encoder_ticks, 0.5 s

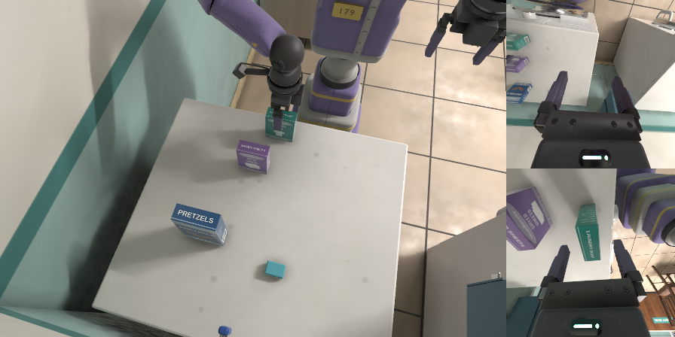R joints 117 42 -120 119 98 -69 -19, 321 -116 101, 0 0 -100, -100 0 0, 68. L joints 136 56 -93 118 -54 106 -113, 265 164 292, 0 0 -100, 0 100 0, 68. Torso joints 363. Camera 756 -44 724, -41 -14 -90, -26 96 -3
3382,2520,677,3396,3163,1263,1832,68,3597,2684,989,3391,1432,3253,759,68,363

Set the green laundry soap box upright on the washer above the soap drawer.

3309,2502,645,3381,3077,1313,1862,68,3598,2685,990,3392,1433,3253,759,68,363
